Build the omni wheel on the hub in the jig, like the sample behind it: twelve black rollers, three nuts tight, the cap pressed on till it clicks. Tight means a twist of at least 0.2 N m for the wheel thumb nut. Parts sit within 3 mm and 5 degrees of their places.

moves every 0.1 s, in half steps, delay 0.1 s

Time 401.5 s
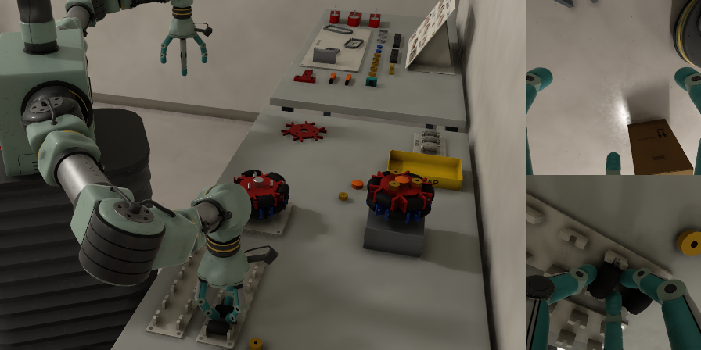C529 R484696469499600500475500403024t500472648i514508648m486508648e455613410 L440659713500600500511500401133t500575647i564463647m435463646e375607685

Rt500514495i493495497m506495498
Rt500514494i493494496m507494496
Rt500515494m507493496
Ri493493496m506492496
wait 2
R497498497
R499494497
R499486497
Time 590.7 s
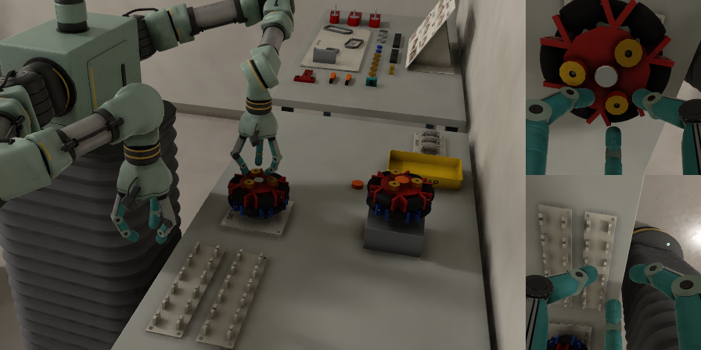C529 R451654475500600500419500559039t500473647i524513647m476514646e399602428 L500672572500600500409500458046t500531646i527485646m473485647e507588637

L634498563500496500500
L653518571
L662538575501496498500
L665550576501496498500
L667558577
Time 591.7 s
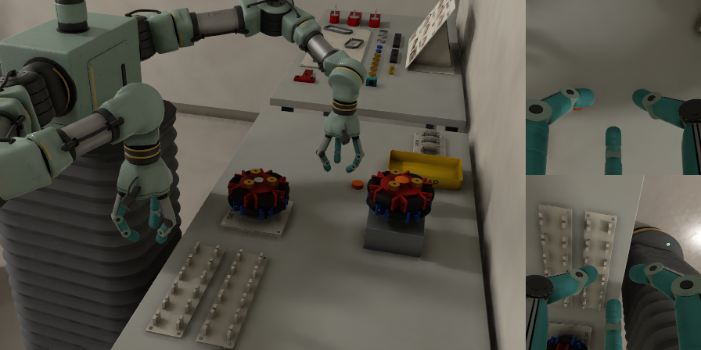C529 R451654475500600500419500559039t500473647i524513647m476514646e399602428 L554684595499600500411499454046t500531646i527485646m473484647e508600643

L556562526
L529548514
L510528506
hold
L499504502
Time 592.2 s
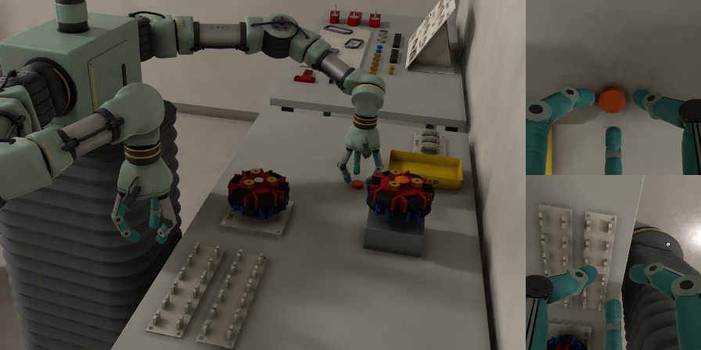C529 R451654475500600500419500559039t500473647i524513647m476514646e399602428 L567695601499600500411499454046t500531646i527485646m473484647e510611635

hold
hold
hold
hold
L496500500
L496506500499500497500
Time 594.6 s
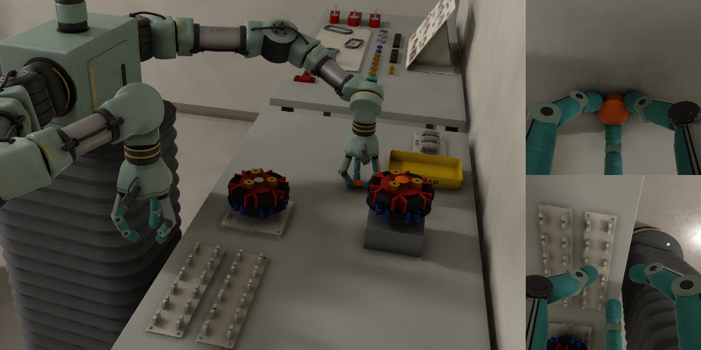C529 R451654475500600500419500559039t500473647i524513647m476514646e399602428 L567700601501600500411501454026t500521646i518490646m482489646e510614635

Lm526516483
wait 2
L497488501
L496476500
L488456497500502500500
L476438490500506500500
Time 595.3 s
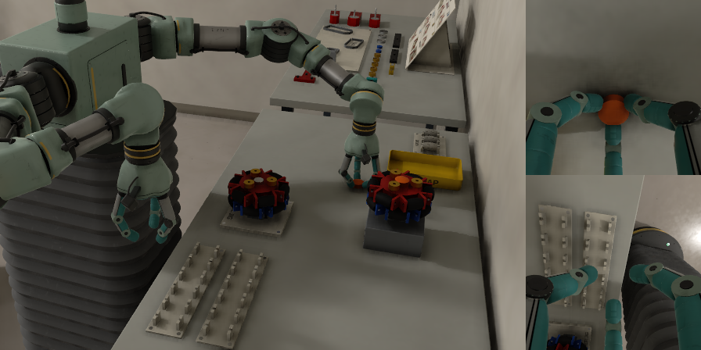C529 R451654475500600500419500559039t500473647i524513647m476514646e399602428 L567699601501600500411500454025t500521645i518490645m482490645e510613635

L453422478500514500500
L425414462500524500500
L393414444500534500500
L368420432500544500500
L351428422502550501500
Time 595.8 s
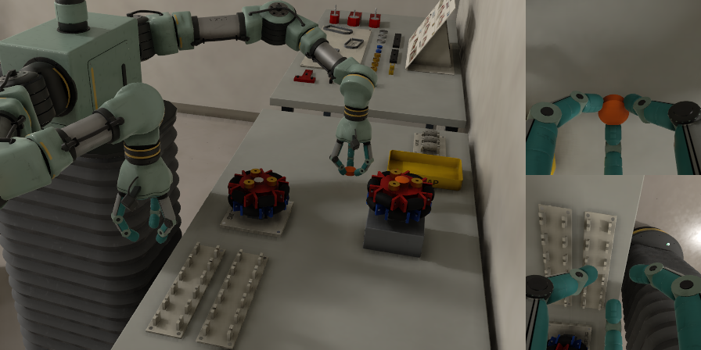C529 R451654475500600500419500559039t500473647i524513647m476514646e399602428 L558686596501600500407501463025t500521645i517490645m482490645e509602641

L341432418501552503500
L338436415501554503500
L337440414499554502500
L338448415499552502500e497448455
L343460419499550502500
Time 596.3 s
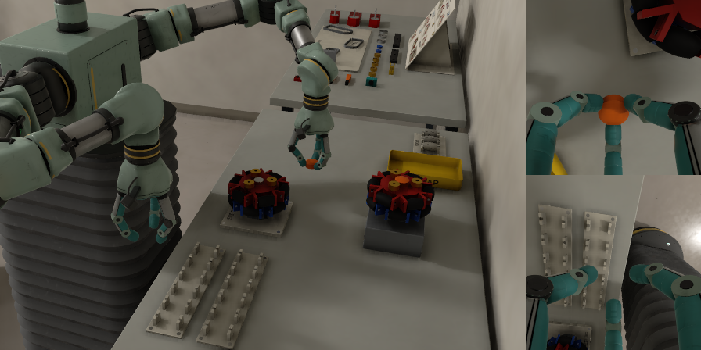C529 R451654475500600500419500559039t500473647i524513647m476514646e399602428 L530673580501600500400501495025t500521645i517490645m482490645e506590642

L363474429499544502500
L385490443499538502500
L420498462499526502500
L449504476499518502500
hold
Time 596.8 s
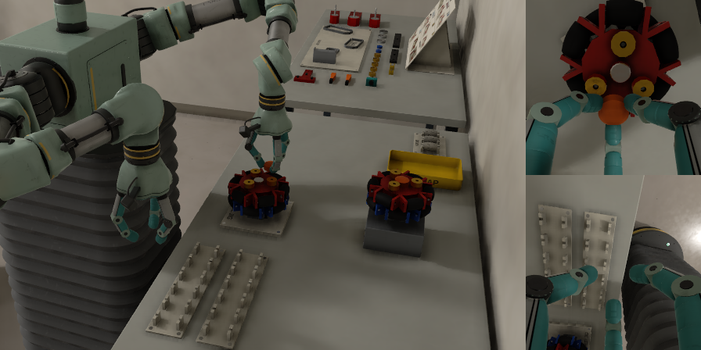C529 R451654475500600500419500559039t500473647i524513647m476514646e399602428 L506669567501600500403501523025t500521645i517490645m482490645e507584633

L488502497
hold
hold
hold
L497500501i475516484m525517484
L496502500
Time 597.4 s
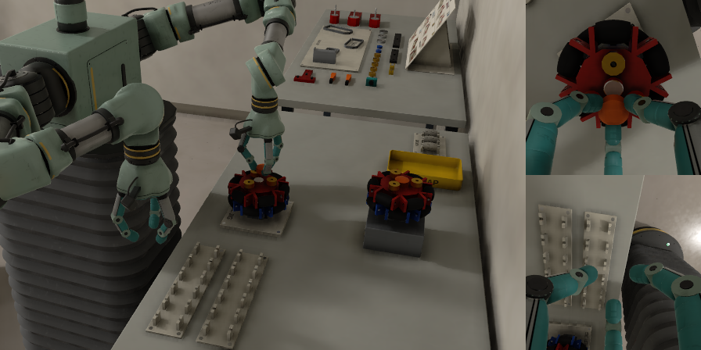C529 R451654475500600500419500559039t500473647i524513647m476514646e399602428 L502669565500600500404500527025t500521645i517490645m482490645e507584631

L494504498
L491506496
L490508494
L490508494
L490508494
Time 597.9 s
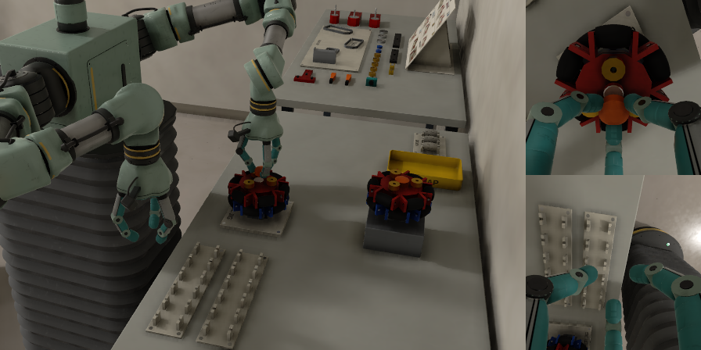C529 R451654475500600500419500559039t500473647i524513647m476514646e399602428 L501671564500600500404500527025t500521645i517490645m482490646e507585629

L490508494
L491510496
L494512498
L496514500
L497514501
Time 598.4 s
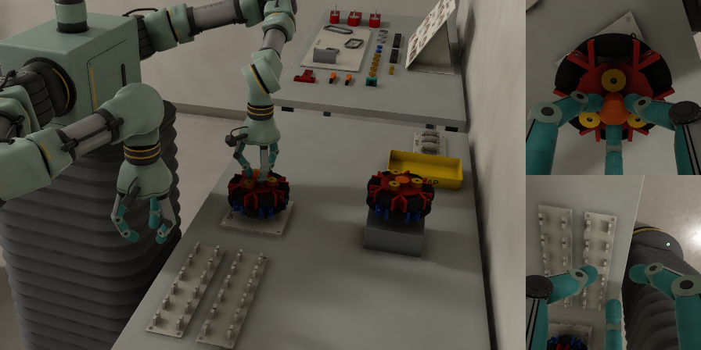C529 R451654475500600500419500559039t500473647i524513647m476514646e399602428 L500673563500600500404500527025t500521645i517490645m482490646e508586627

L497514503
L498512504
hold
L499496502
hold
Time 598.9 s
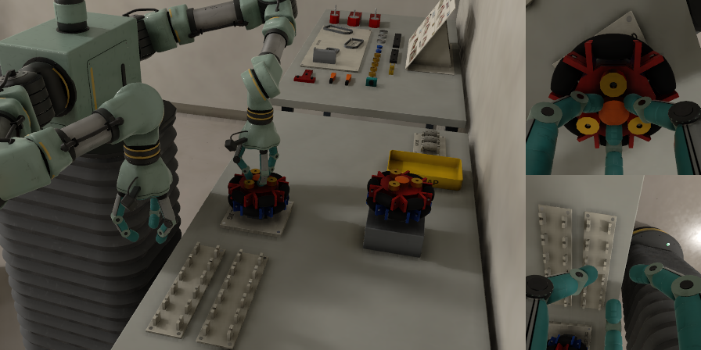C529 R451654475500600500419500559039t500473647i524513647m476514646e399602428 L500676563500600500404500527025t500521645i517490645m481490646e508588627

hold
Li477516484m526515483
hold
hold
L497494501
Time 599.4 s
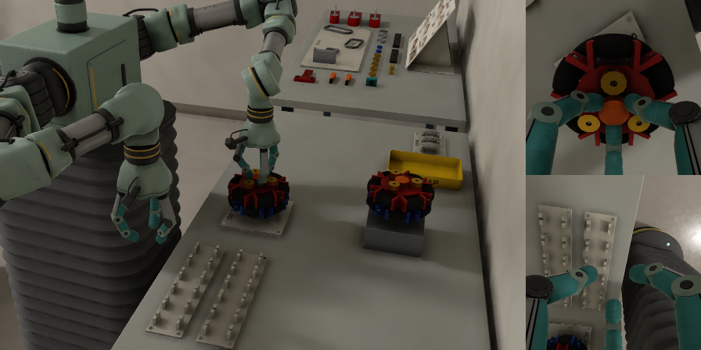C529 R451654475500600500419500559039t500473647i524513647m476514646e399602428 L500674563500600500404500527025t500521645i518491645m482490646e508587627

L497492503
L498486504
L501480507
L506478511t500478488m525516483
L510476513i476514485
L512480514
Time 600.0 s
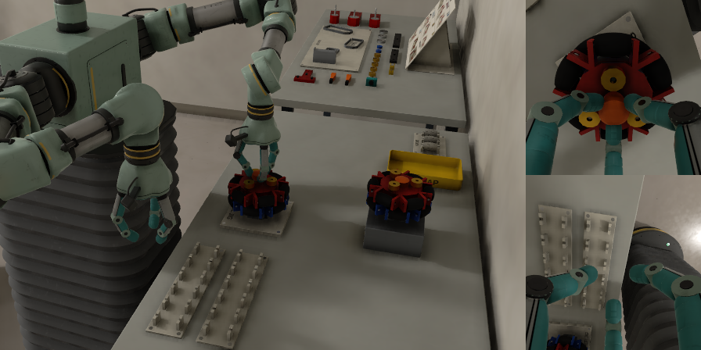C529 R451654475500600500419500559039t500473647i524513647m476514646e399602428 L500672563500600500404500527025t500521645i518491645m482490645e508586628

L508484512
L505490509
hold
hold
hold
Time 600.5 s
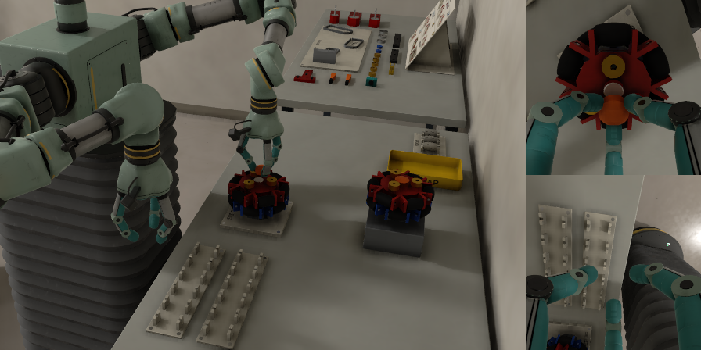C529 R451654475500600500419500559039t500473647i524513647m476514646e399602428 L502670565500600499404500527025t500521645i517490645m482490645e507584630

hold
hold
L498498504
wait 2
L498500504
L497500501
L496502500
L493506497
L492508494
L490508494
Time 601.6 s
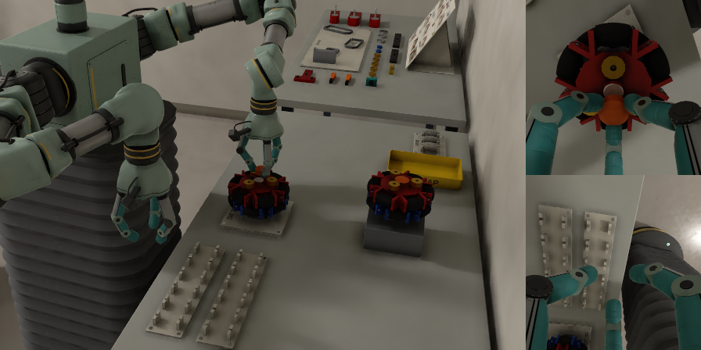C529 R451654475500600500419500559039t500473647i524513647m476514646e399602428 L502670564500600500404500527025t500521645i517490645m482490645e507585630

L490508494
L492508494
L493510497
L494512500
L496514500
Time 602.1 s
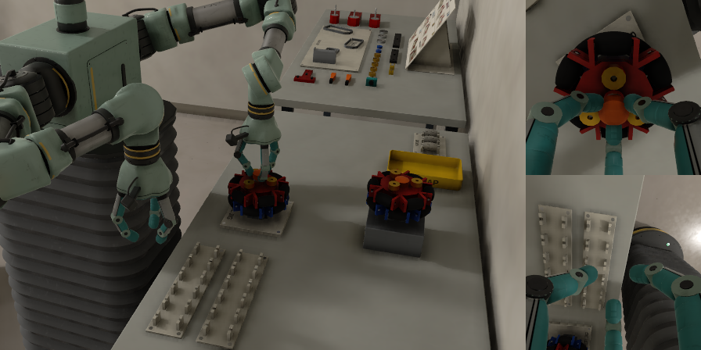C529 R451654475500600500419500559039t500473647i524513647m476514646e399602428 L500673563500600500404500527025t500521645i517490645m482490645e508586628

L497514501
L499514502
L499510502
L498506504
hold
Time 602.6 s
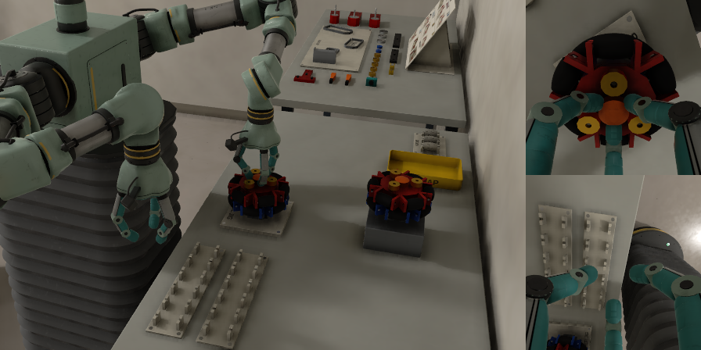C529 R451654475500600500419500559039t500473647i524513647m476514646e399602428 L500675563500600500404500527025t500521645i517490645m482490645e508588627

hold
hold
L498504504
L499506502
L499510502
L499512502
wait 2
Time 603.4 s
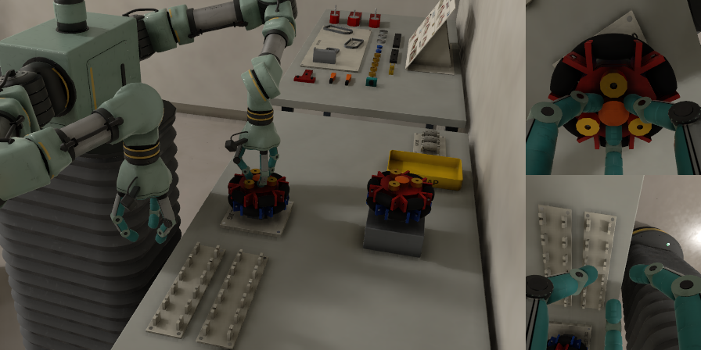C529 R450654475500600500419500559039t500473647i524513647m476514646e399602428 L500676563500600499404500527025t500520645i517490645m482490645e508589627

hold
L498506504
L498504504
L498500504
L499494502
L499492502
L499490502
hold
